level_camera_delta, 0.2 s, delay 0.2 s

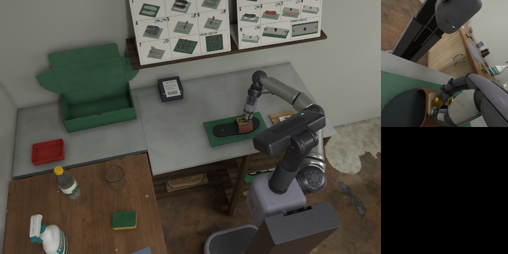R 310 1180 944, 0 100 0, -41 0 -91, 20, tips 13 23 104, 20 55 106, 5 55 105, -8 36 47. Base. Camera 1274, 1 80 60, 100 -2 0

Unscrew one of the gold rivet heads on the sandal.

R502499499500609499502t500499501i500502500m500501500r500498506 B500500500
